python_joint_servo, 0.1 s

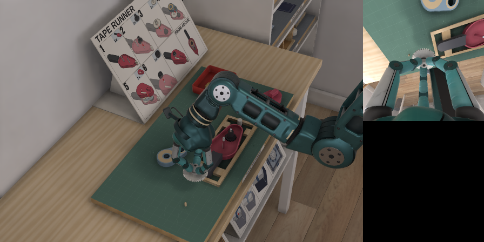R joints -21 12 101 23 -81 146, 453 190 117, 0 0 -100, -53 -85 0, 10, tips 0 -13 152, 12 7 153, -11 7 152. Torso joints 766. Camera -172 821 1098, 53 -50 -68, -71 -70 -3
arm.servo_j([-0.368, 0.213, 1.771, 0.401, -1.406, 2.554])
arm.gripper.move(0.010)
arm.move_thumb(0.000, -0.013, 0.152)
arm.move_index(0.012, 0.007, 0.153)
arm.move_middle(-0.011, 0.007, 0.152)
torso.move(0.766)

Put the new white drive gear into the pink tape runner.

arm.servo_j([-0.233, 0.204, 1.787, 0.448, -1.447, 2.481])
arm.gripper.move(0.000)
arm.move_thumb(0.000, -0.005, 0.149)
arm.move_index(0.001, 0.000, 0.147)
arm.move_middle(-0.002, 0.001, 0.147)
